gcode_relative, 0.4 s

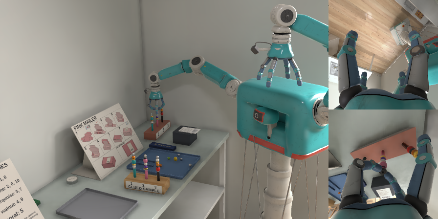R 223 -800 979, -1 0 -100, -85 52 1, 12, tips 0 -13 111, 86 0 116, 0 12 111, -90 0 114. L 401 290 1399, 1 0 -100, 25 -97 1, 126, tips 0 73 123, 73 0 123, 0 -73 123, -73 0 123. Base. Camera 1399 1104 1713, -52 -80 -31, -83 55 -4

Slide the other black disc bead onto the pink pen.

T1 G91 G1 X1.2 Y-1.3 Z-7.4 A0.0 B0.0 C0.0 S8.6
